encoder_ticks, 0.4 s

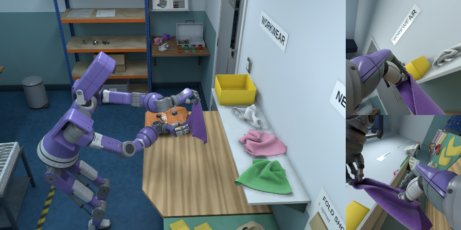R joints 75 -9 -59 58 108 91 4, 668 1 1069, 95 1 32, -2 -100 8, 11, tips 15 31 124, 21 57 125, 4 56 125, -13 53 122. L joints 112 -2 -63 66 -20 -90 68, 724 11 1241, 73 38 -57, -51 -26 -82, 0, tips 13 -39 124, 21 -53 126, 3 -54 127, -13 -47 122. Torso joints 419. Base. Camera 511 -1472 2141, 4 83 -56, 100 -4 1
2904,1943,1380,2707,3271,3081,2095,11,15,31,124,21,57,125,4,56,125,-13,53,122,3317,2020,1335,2800,1825,1021,2818,0,13,-39,124,21,-53,126,3,-54,127,-13,-47,122,419,0,0,2048

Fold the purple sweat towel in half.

2904,1943,1380,2707,3271,3081,2095,0,15,38,124,21,48,126,4,48,125,-13,47,122,3317,2020,1335,2800,1825,1021,2818,0,21,-79,100,18,-26,112,5,-39,118,-13,-48,122,419,0,0,2048
